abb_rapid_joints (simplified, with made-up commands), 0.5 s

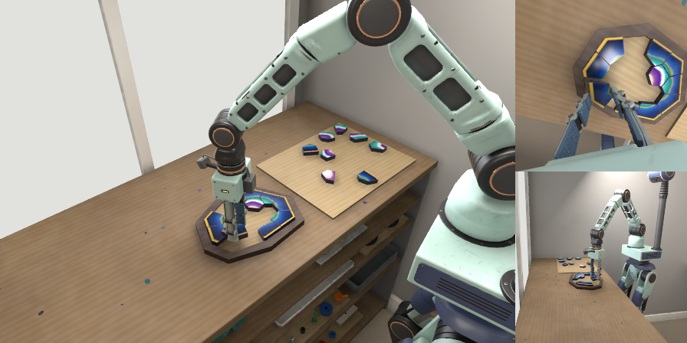R joints -24 41 1 98 -1 42 5, 498 211 72, -1 -1 -100, 34 -94 1, 46. Torso joints 432. Base. Camera 41 708 754, 49 -63 -61, -79 -61 -1
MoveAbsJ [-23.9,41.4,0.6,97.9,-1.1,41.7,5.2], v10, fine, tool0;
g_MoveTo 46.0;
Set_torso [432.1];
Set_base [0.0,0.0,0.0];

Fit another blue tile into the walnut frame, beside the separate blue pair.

MoveAbsJ [-24.5,42.8,1.4,97.0,-1.2,40.7,4.7], v40, fine, tool0;
g_MoveTo 40.1;
